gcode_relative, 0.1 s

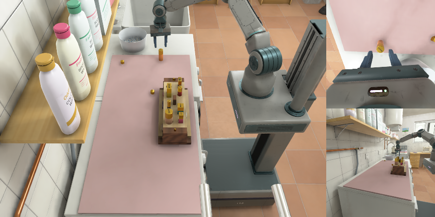R 519 -369 117, 0 0 -100, 99 11 0, 47. Base. Camera 523 942 1038, -1 -66 -75, -100 2 -1

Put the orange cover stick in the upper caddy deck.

G4 P0
